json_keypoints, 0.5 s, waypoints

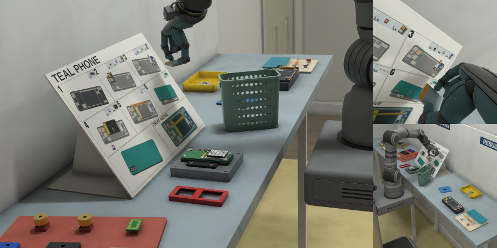R 462 86 168, 0 0 -100, 80 -60 0, 15, tips 14 19 91, 14 57 92, 5 38 53. Base. Camera 14 1137 440, 36 -87 -34, -93 -36 -7
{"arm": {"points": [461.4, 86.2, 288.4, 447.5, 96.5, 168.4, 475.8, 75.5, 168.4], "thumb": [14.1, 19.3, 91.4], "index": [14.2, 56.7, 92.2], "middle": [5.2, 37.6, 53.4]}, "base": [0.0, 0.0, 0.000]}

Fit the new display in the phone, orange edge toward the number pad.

{"arm": {"points": [439.8, 157.0, 261.6, 429.8, 157.5, 141.6, 449.9, 157.3, 141.6], "thumb": [14.1, 25.2, 88.8], "index": [15.1, 48.8, 88.5], "middle": [5.2, 37.6, 53.3]}}
